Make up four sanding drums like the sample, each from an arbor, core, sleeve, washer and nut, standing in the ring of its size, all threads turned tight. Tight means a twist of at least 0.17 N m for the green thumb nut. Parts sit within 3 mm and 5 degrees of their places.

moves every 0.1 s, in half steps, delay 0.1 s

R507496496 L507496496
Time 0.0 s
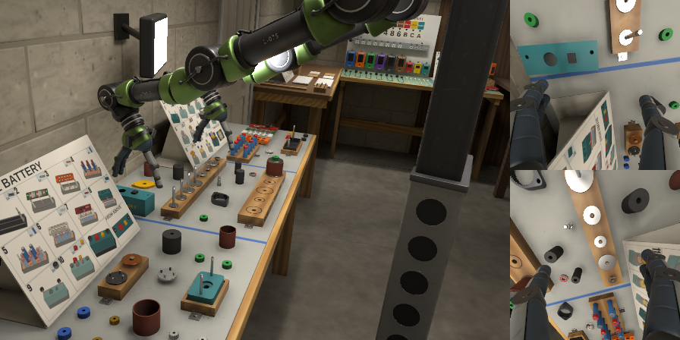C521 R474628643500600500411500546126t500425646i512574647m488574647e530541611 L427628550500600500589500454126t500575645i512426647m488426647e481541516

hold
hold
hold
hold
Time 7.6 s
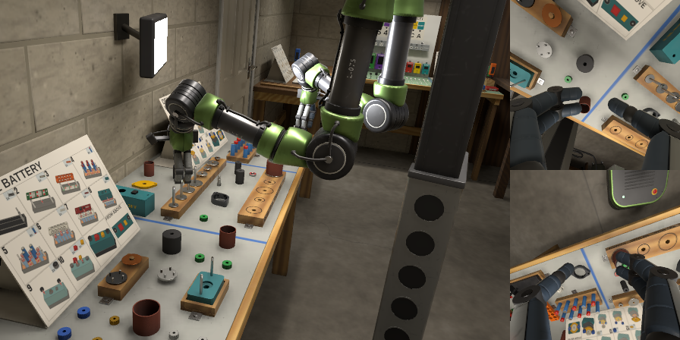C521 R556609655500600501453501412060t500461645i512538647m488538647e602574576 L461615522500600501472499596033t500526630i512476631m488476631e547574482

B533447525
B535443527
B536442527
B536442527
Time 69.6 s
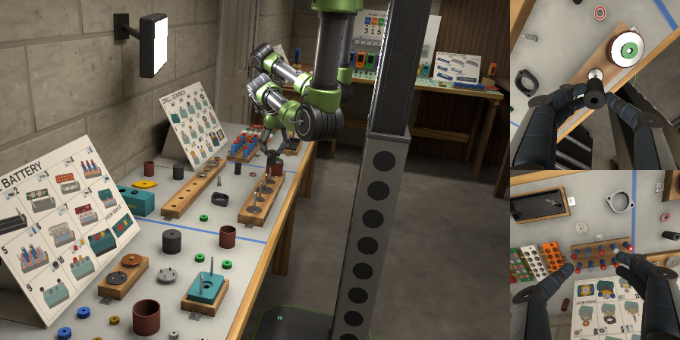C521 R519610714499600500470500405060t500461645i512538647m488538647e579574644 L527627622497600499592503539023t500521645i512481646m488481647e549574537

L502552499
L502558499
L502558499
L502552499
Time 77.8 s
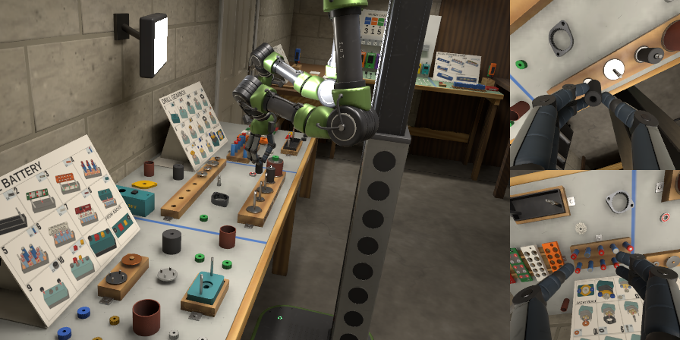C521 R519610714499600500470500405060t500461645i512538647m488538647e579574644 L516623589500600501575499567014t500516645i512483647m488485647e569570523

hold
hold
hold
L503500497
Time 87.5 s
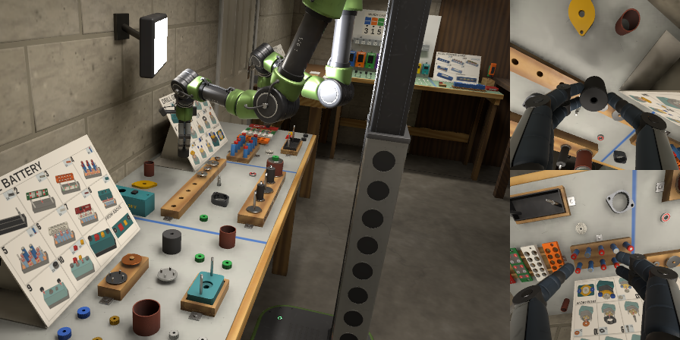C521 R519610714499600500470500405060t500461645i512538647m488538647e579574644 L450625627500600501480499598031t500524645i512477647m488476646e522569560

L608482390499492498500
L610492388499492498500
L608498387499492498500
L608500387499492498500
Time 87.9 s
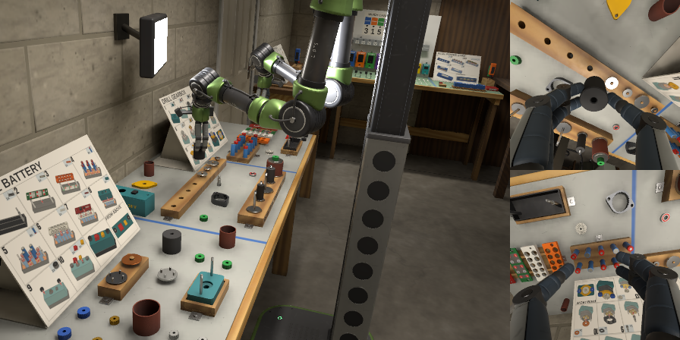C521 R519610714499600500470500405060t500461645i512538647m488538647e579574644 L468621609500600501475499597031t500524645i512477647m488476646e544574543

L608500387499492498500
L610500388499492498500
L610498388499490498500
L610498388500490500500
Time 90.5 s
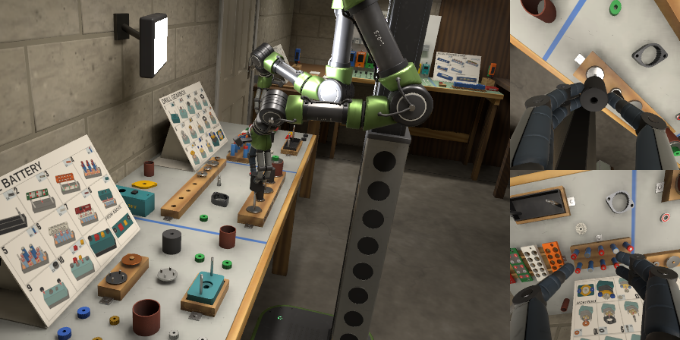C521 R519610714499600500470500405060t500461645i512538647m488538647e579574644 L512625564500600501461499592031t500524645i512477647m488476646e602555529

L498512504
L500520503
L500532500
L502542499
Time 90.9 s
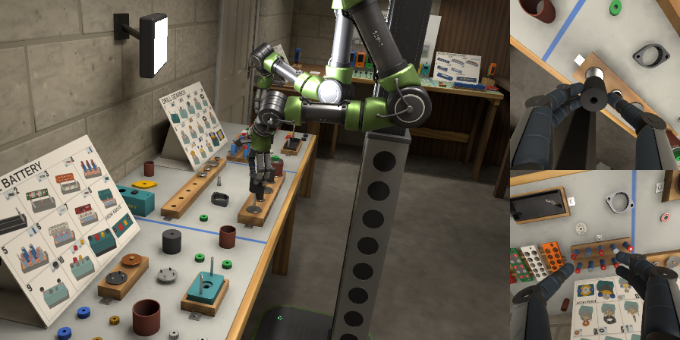C521 R519610714499600500470500405060t500461645i512538647m488538647e579574644 L512627565500600499461501592031t500524645i512477647m488476646e601556526

L502552499
L502558499
L502558499
L502554499
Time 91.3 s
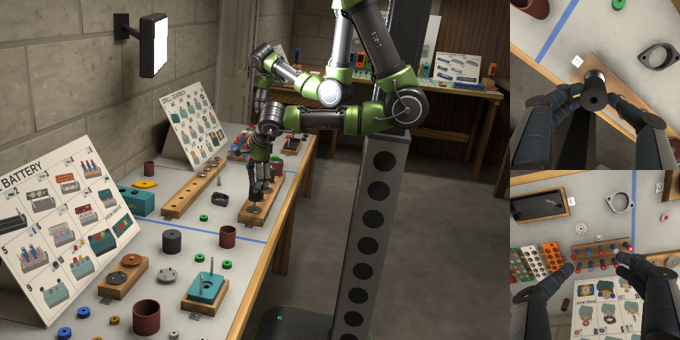C521 R519610714499600500470500405060t500461645i512538647m488538647e579574644 L512636565500600499461501592031t500524645i512477647m488476646e599557526

L500542500
L500530500
L500518500
hold
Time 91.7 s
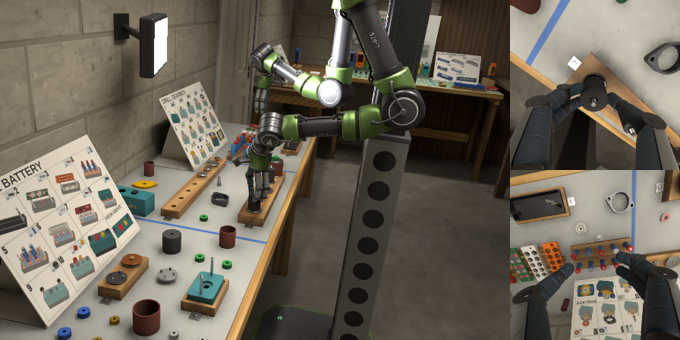C521 R519610714499600500470500405060t500461645i512538647m488538647e579574644 L512642565500600499461501592031t500524645i512477647m488476646e598558527

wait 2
L502502499t500492498i500509498m500508498
Lt500497499i500503499m500503499
Lt500501500i500499500m500499500
Lt500502500i500498500m500498500
Lt500503500i500497500m500497500
L502500499t500504500i500496500m500496500
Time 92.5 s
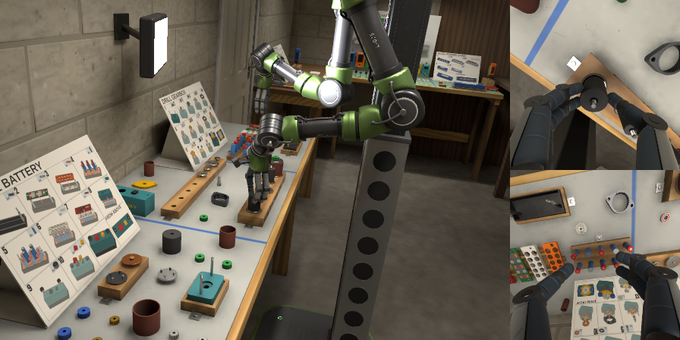C521 R519610714499600500470500405060t500461645i512538647m488538647e579574644 L512642565500600499461501592035t500526645i512475647m488474646e597558527

Lt500505500i500495500m500496500
hold
hold
Lt500501501
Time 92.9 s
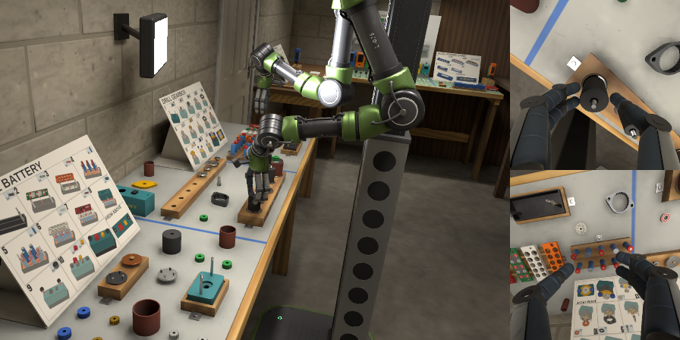C521 R519610714499600500470500405060t500461645i512538647m488538647e579574644 L512642564500600499461501592044t500531645i512470647m488470646e597558527

L500486500
L500462500
L489438502t500505500i500495500m500494500
L467420505500502500500
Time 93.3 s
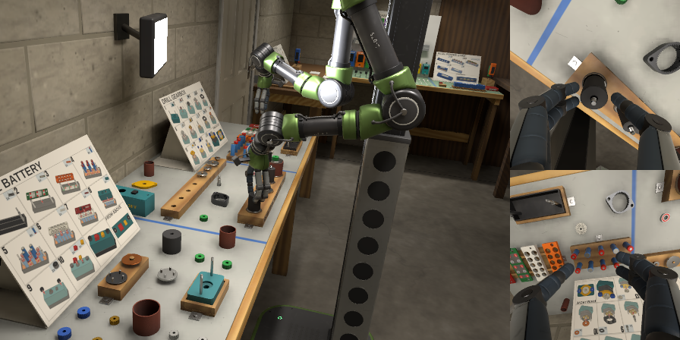C521 R519610714499600500470500405060t500461645i512538647m488538647e579574644 L512639565500600499461501592046t500532646i512469647m488470646e598558527

L433424508500504500500
L399444511500506500500
L373468513500506500500
L356484511500506500500
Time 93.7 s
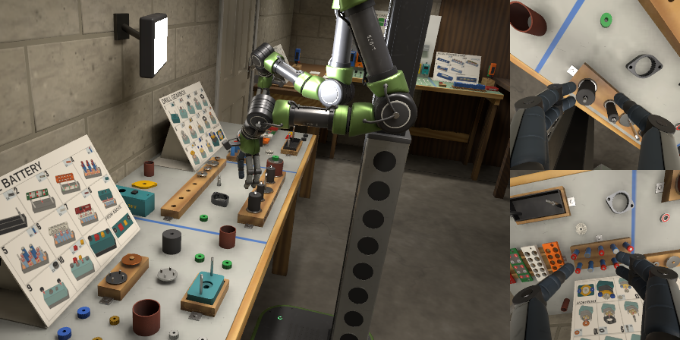C521 R519610714499600500470500405060t500461645i512538647m488538647e579574644 L502629566500600499463501593055t500537646i512465647m488464646e594561530

L351494503500506500500
L350496490500508500500
L366496462
L392496425500506500500
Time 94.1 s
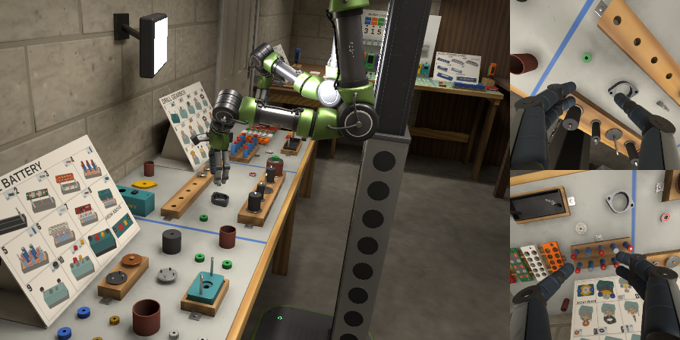C521 R519610714499600500470500405060t500461645i512538647m488538647e579574644 L479628566500600499466501594055t500537646i512465647m488464646e573570537

L424496391500506500500
L454498368500508500500
L486498359498508501500
L518498359498508501500
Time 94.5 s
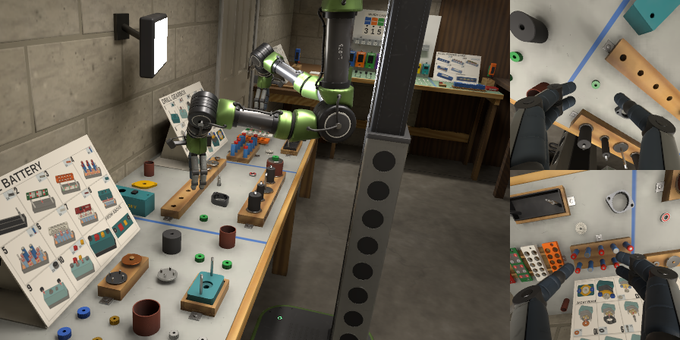C521 R519610714499600500470500405060t500461645i512538647m488538647e579574644 L467628548500600500470500595055t500537646i512465647m488464646e558574542

L556498372498506501500
L591498391500506500500
L615500413499506498500
L624502432499508498500
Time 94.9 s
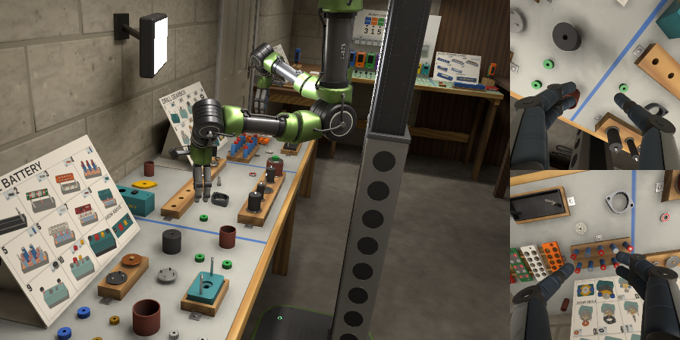C521 R519610714499600500470500405060t500461645i512538647m488538647e579574644 L475628531499600500473499596055t500537646i512465647m488464646e559573545

L614510451
L590520467499508498500
L562524480
hold
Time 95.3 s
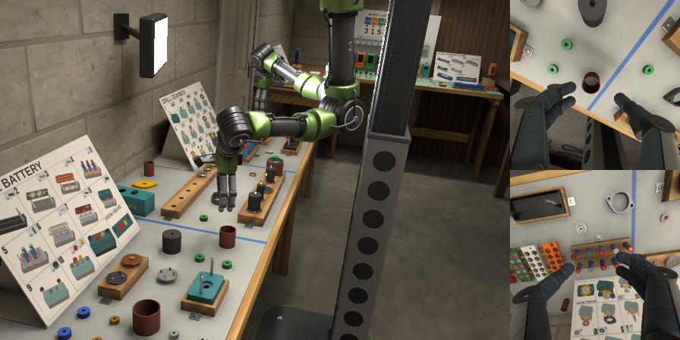C521 R519610714499600500470500405060t500461645i512538647m488538647e579574644 L491629523499600500477500597055t500537646i512465647m488464646e566571553

hold
hold
L504502499
hold
hold
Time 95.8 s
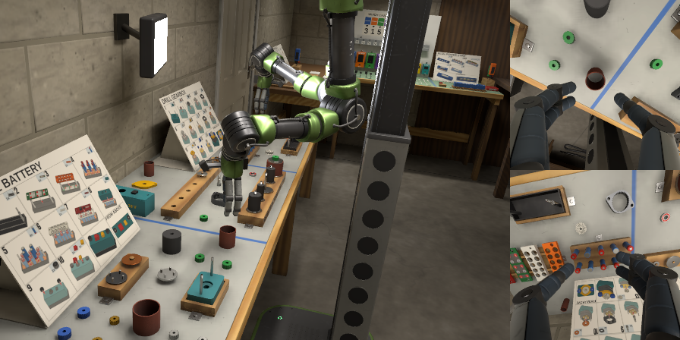C521 R519610714499600500470500405060t500461645i512538647m488538647e579574644 L494631522500600500478500597055t500537646i512465647m488464646e567571556

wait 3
L503526500
L503554500t500496500i500504500m500504500
L503582500t500495500i500505500m500505500
L503594500t500495500i500505500
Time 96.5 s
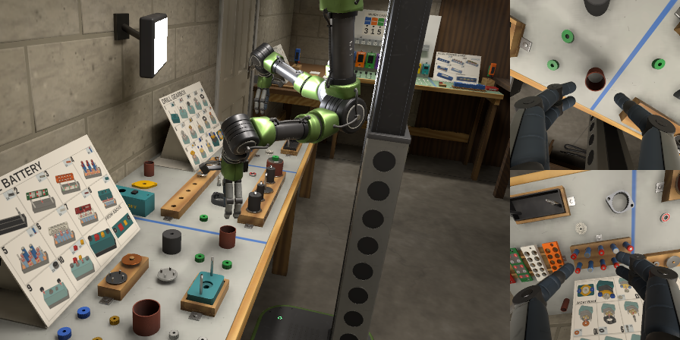C521 R519610714499600500470500405060t500461645i512538647m488538647e579574644 L494634523500600500478500597054t500536646i512465647m488465646e567571556

L502588499t500495500i500505500m500505500
L502572499t500495500i500505500m500505500
L502546499t500495500i500505500
Lt500495500i500505500m500504500
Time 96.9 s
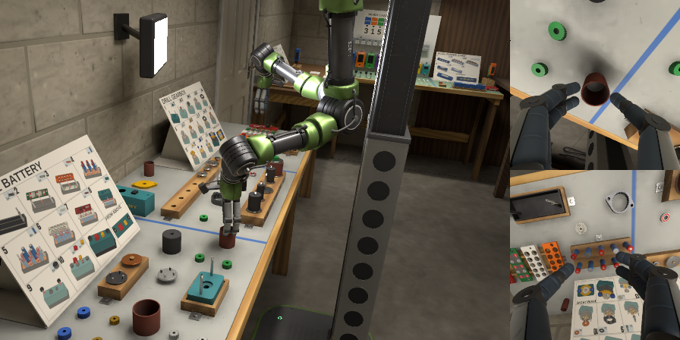C521 R519610714499600500470500405060t500461645i512538647m488538647e579574644 L494648523500600500478500597042t500530646i512471647m488471646e566571554

L503510500t500498499i500502499m500501500
Lt500493498i500505498m500505499
Lt500488496i500509497m500509498
Lt500487496i500510497m500510497
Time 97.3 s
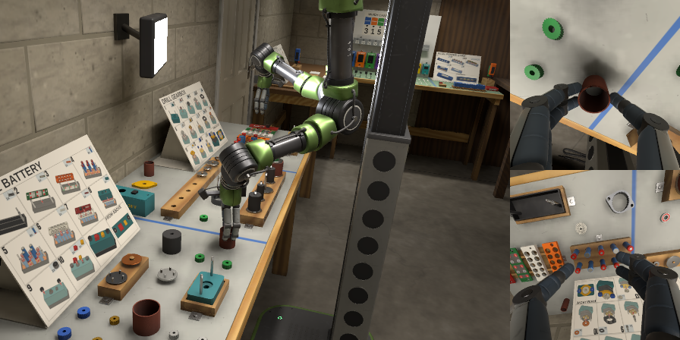C521 R519610714499600500470500405060t500461645i512538647m488538647e579574644 L494651523500600500478500597039t500528645i512473646m488472646e565571554

Li500510498m500510498
hold
L502498499
L502486499
L502470499
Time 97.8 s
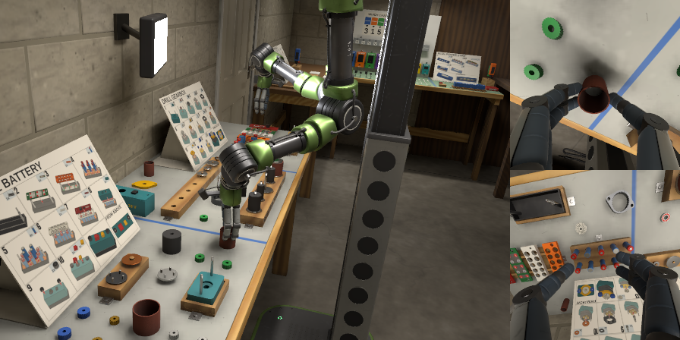C521 R519610714499600500470500405060t500461645i512538647m488538647e579574644 L494651523500600500478500597036t500527645i512474646m488473646e565571554

L502446499501498502500
L500424500501496502500
L497398503
L488380505500494500500
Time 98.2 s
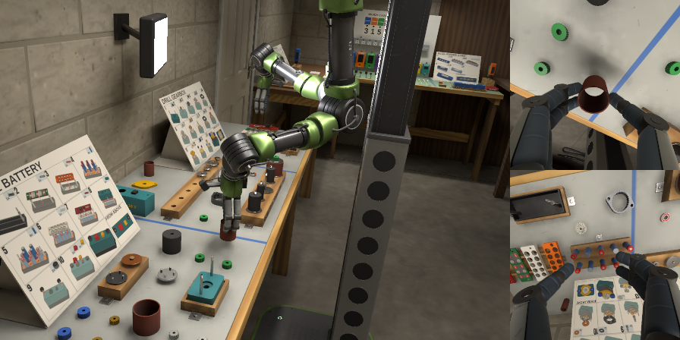C521 R519610714499600500470500405060t500461645i512538647m488538647e579574644 L494643523500600500477500597036t500527645i512474646m488473646e566571555

L466380513
L440392523500494500500
L411426535
L389458549500494500500
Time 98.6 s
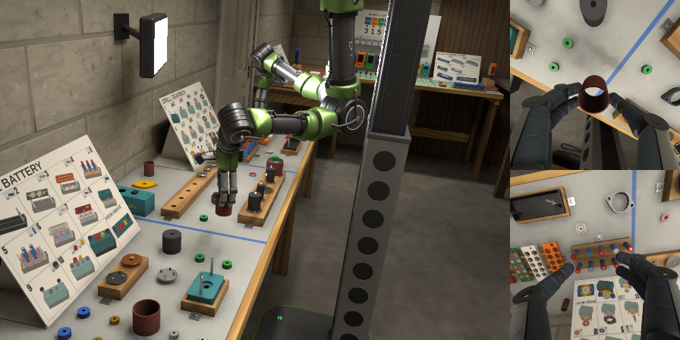C521 R519610714499600500470500405060t500461645i512538647m488538647e579574644 L488625525500600499474500597036t500527645i512474646m488473646e567571554

L383482567
L392492586501494502500
L422496608501494502500
L456498626501494502500
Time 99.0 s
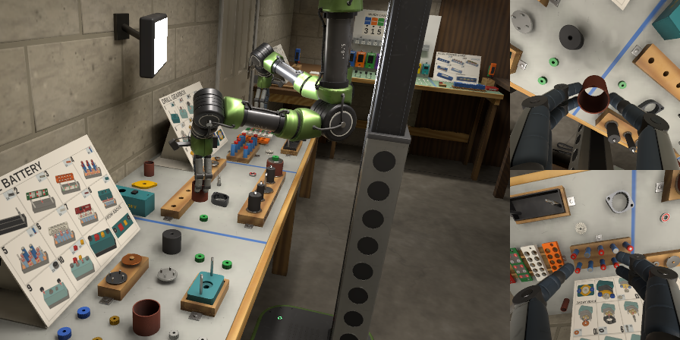C521 R518610714500600500470500405060t500461645i512538647m488538647e579574644 L469621537500600499471501596036t500527645i512474646m488473646e557574544

L489500640501494502500
L516500640
L550500624503494503500
L581500602
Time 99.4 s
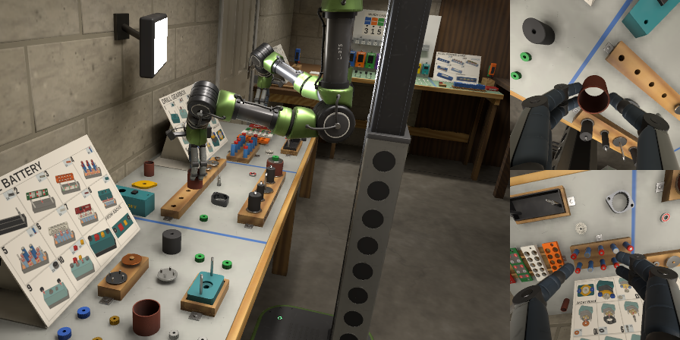C521 R519610714500600500470500405060t500461645i512538647m488538647e579574644 L468621555500600499469501595036t500527645i512474646m488473646e558573542

L612500567503494500500
L634500538503494500500
L645500511
L648500496503494500500
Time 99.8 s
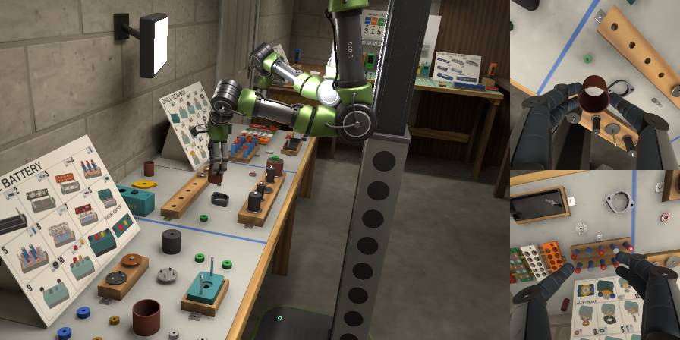C521 R519610714500600500470500405060t500461645i512538647m488538647e579574644 L484622566500600499466501594036t500527645i512474646m488473646e572571537

L641504488
L630508485500494500500
L604516486
L575522488500494500500
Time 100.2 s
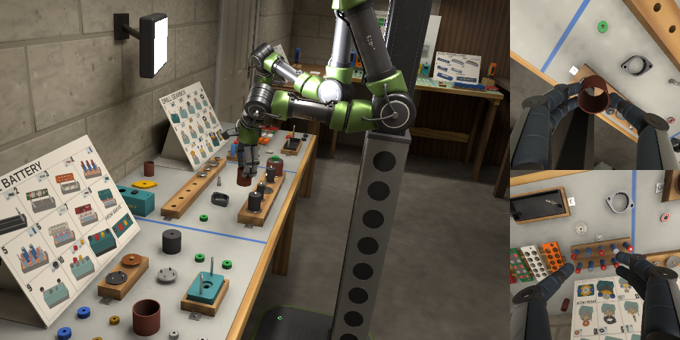C521 R519610714499600500470500405060t500461645i512538647m488538647e579574644 L505622565499600500463500593036t500527645i512474646m488473646e594561531

L544520493
L523512496
hold
hold
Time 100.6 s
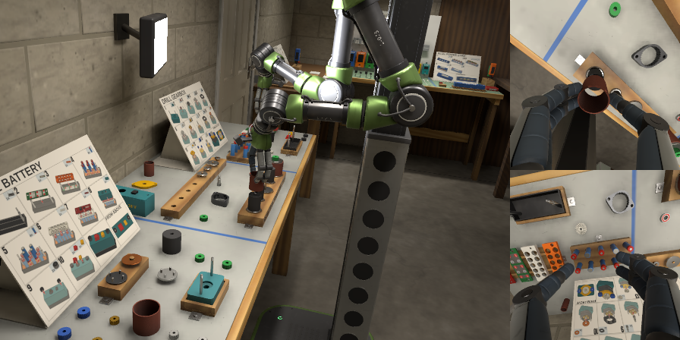C521 R519610714499600500470500405060t500461645i512538647m488538647e579574644 L512625564499600500461500592036t500527644i512474646m488473646e602555527

Lt500489498m500511497
hold
hold
hold
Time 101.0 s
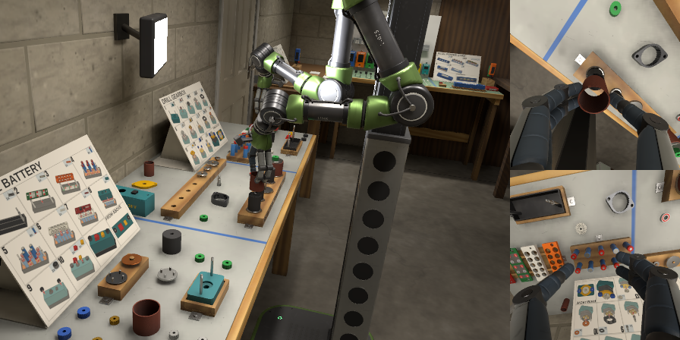C521 R519610714499600500470500405060t500461645i512538647m488538647e579574644 L513625564500600500461500592036t500527645i512474646m488473646e602555527

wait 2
L497504500499500498500
L494508502
L494510502
L496510501
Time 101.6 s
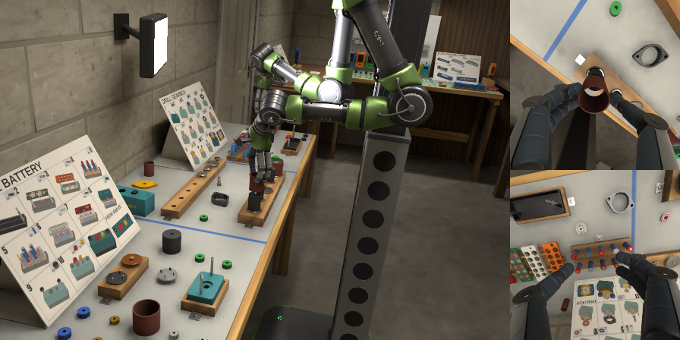C521 R519610714499600500470500405060t500461645i512538647m488538647e579574644 L512626564500600499461501592036t500527645i512474646m488473646e601556527

L499514498
L502520499
L502526499
L502530499
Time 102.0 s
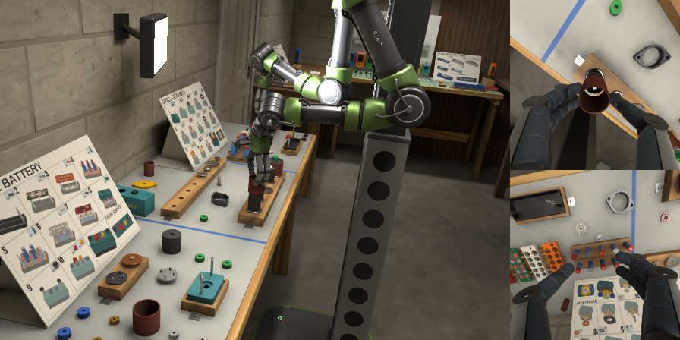C521 R519610714499600500470500405060t500461645i512538647m488538647e579574644 L512628564500600499461501592036t500527645i512474646m488473646e600556527

L500538500
L500546500
L502554499
L502556499
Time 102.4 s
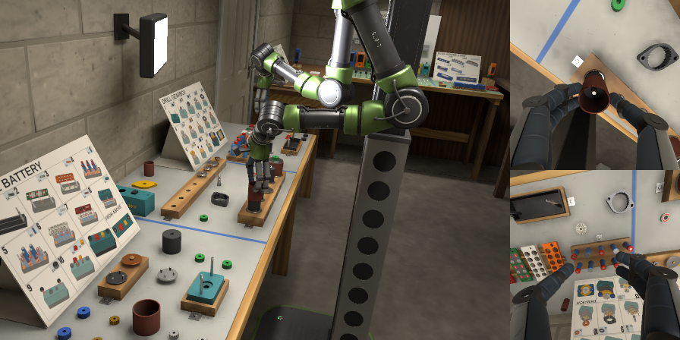C521 R519610714499600500470500405060t500461645i512538647m488538647e579574644 L512635564500600499461501592036t500527645i512474646m488473646e599557527

L502550499
L500538500
L500524500
hold
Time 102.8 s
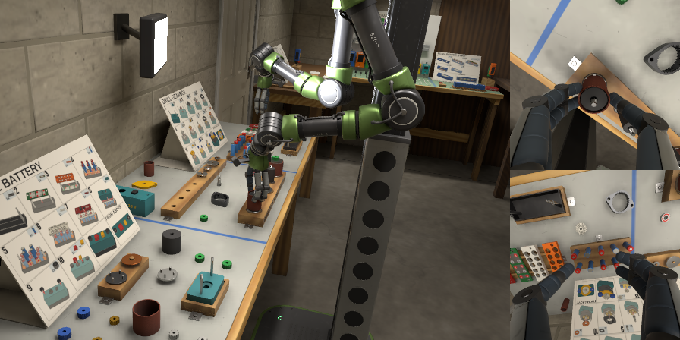C521 R519610714499600500470500405060t500461645i512538647m488538647e579574644 L512642564500600499461501592036t500527645i512474646m488473646e598558528

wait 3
L502502499t500494499i500505499m500505499
Lt500501500i500501500m500500501
Lt500502500i500498500m500499500
Lt500503500i500497500m500497500
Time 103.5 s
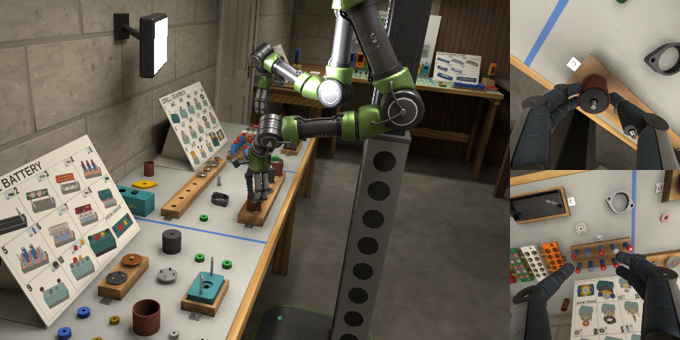C521 R519610714499600500470500405060t500461645i512538647m488538647e579574644 L512642564500600499461501592039t500529645i512473646m488472647e597559528

Lt500503500i500496500m500496500
Lt500505500i500495500m500494500
Li500495500m500497500
Lm500498500
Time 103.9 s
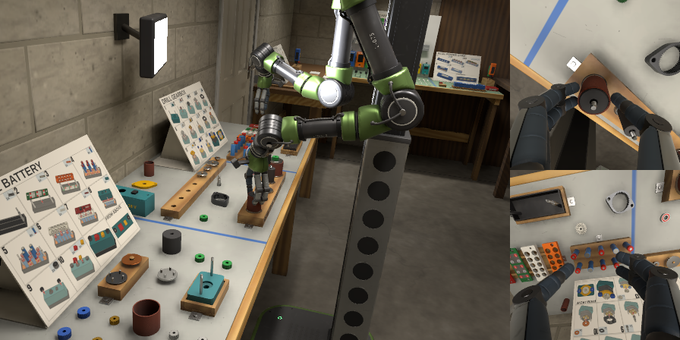C521 R519610714499600500470500405060t500461645i512538647m488538647e579574644 L512643564500600499461501592047t500533645i512469646m488467647e597559528

L502494499
L502476499
L499452498t500504500i500496500m500496500
L482430495m500495500
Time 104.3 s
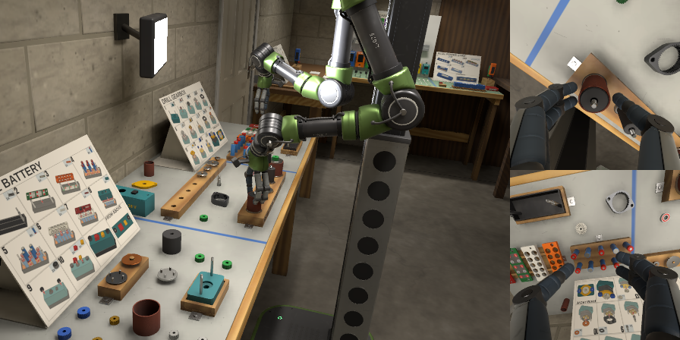C521 R519610714499600500470500405060t500461645i512538647m488538647e579574644 L512641564500600499461501592051t500535645i512466646m488467646e598558528

L461418489500502500500t500504500m500496500
L428430481i500498500
L398452472500504500500
L378476463
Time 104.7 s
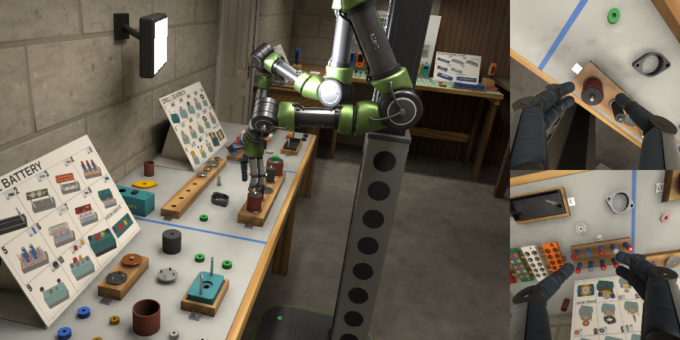C521 R519610714499600500470500405060t500461645i512538647m488538647e579574644 L503629562500600500462500592059t500539645i512463646m488462646e594561535

L367488454500504500500
L369496444
L373498433500504500500
L382498420500504500500
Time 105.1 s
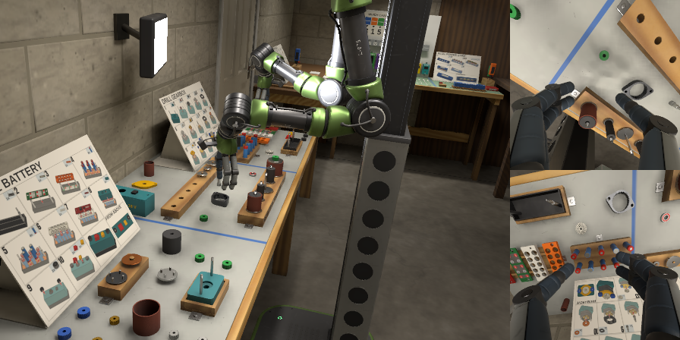C521 R519610714499600500470500405060t500461645i512538647m488538647e579574644 L486628556500600500463500593059t500539645i512463646m488462646e581568541

L390498410500504500500
L402498397498504501500
L416498388498504501500
L432496376
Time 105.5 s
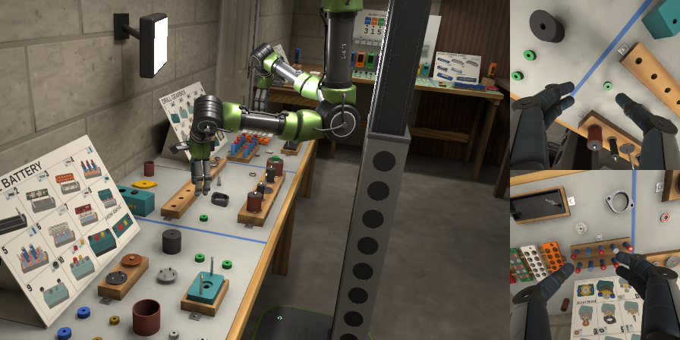C521 R519610714499600500470500405060t500461645i512538647m488538647e579574644 L469628542500600500466500594059t500539645i512463646m488462646e561573544

L445498370500504500500
L459500371500504500500
L469506379
L478514402497504500500
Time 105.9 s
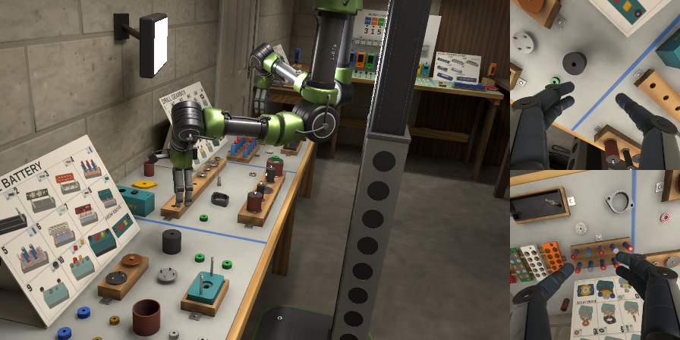C521 R519610714499600500470500405060t500461645i512538647m488538647e579574644 L460628523500600501467499595059t500539645i512463646m488462646e546574541

L485520428497504500500
L493518458
hold
hold
